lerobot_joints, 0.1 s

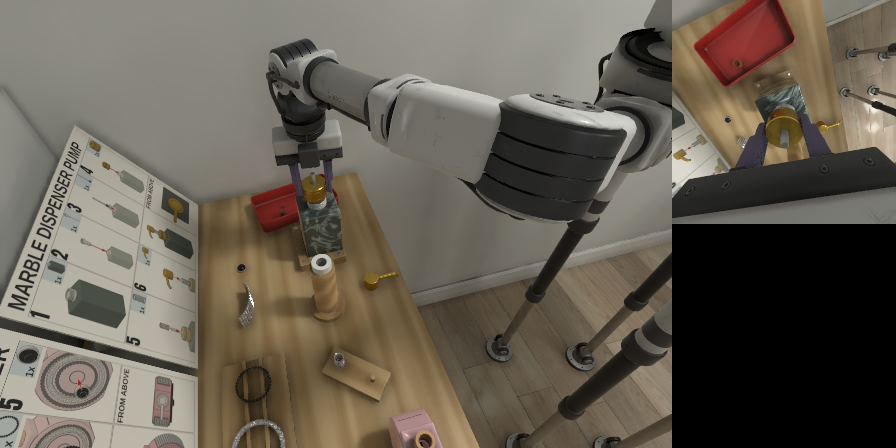R joints -53 111 94 106 70 82 -153, 723 -7 176, -1 0 -100, -98 -22 1, 44. Torso joints 635. Base. Camera 604 512 644, 11 -67 -74, -99 -10 -6
{"j1.pos": -52.9, "j2.pos": 111.1, "j3.pos": 93.6, "j4.pos": 105.5, "j5.pos": 70.0, "j6.pos": 81.6, "j7.pos": -152.9, "grip.pos": 40, "t1.pos": 634.7, "forward.pos": 0.0, "left.pos": 0.0, "turn_left.pos": 0.0}

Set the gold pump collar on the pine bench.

{"j1.pos": -53.3, "j2.pos": 111.5, "j3.pos": 89.2, "j4.pos": 103.8, "j5.pos": 68.4, "j6.pos": 86.1, "j7.pos": -152.4, "grip.pos": 31, "t1.pos": 635.2, "forward.pos": 0.0, "left.pos": 0.0, "turn_left.pos": 0.0}
